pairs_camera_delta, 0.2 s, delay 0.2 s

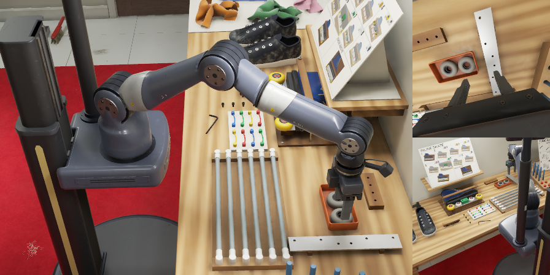R 337 168 1408, 3 77 64, 5 64 -77, 58. Base. Camera 1144, -4 -77 -63

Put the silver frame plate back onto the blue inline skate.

position x=+11 y=+60 z=-2 rotation rx=-0.3 ry=+2.1 rz=+1.4 | base forward=+0 left=+0 turn_left=+0.0
